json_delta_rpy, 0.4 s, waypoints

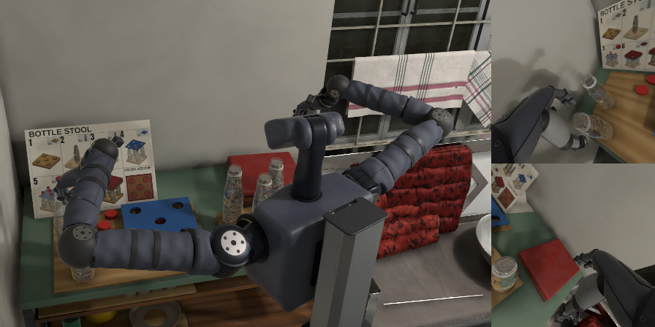R 451 -391 315, 0 0 -100, 100 0 0, 96, tips 15 -12 123, 21 106 124, 4 106 125, -13 107 122, -28 104 102. L 536 384 277, 0 0 -100, -84 -55 0, 66, tips 15 -6 125, 24 -87 126, 7 -88 125, -10 -40 66, -22 -39 59. Base. Camera -759 875 1255, 65 -54 -53, -62 -79 5

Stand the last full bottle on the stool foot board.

{"right": {"position": {"x": 0.1, "y": -0.7, "z": -0.2}}, "left": {"position": {"x": 1.5, "y": 10.8, "z": -2.5}, "rotation": {"roll": 0.4, "pitch": -0.1, "yaw": 0.4}, "thumb": {"thumb_x": 0.3, "thumb_y": 0.7, "thumb_z": -0.1}, "index": {"index_x": 0.4, "index_y": 0.3, "index_z": -0.1}, "middle": {"middle_x": -0.5, "middle_y": 0.2, "middle_z": 0.0}, "ring": {"ring_x": 0.0, "ring_y": 0.0, "ring_z": -0.2}, "little": {"little_x": 0.6, "little_y": 0.0, "little_z": -0.8}}, "base": {"forward": 0.0, "left": 0.0, "turn_left": 0.1}}
